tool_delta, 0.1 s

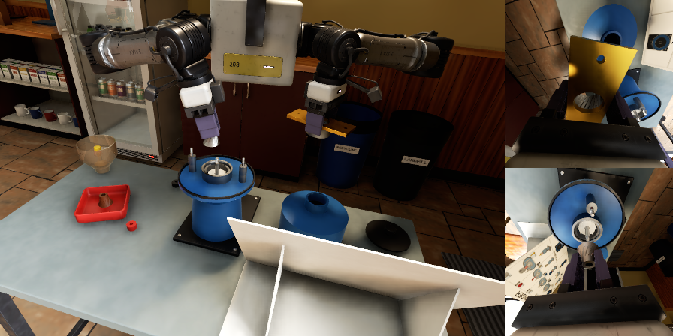R -73 271 567, 26 97 2, -4 -1 100, 20. L 180 276 639, 0 100 0, -61 0 -79, 58. Camera 552, 3 54 84, 100 -6 0

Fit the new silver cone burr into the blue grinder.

R495499524501500500490 L499500499500500500489
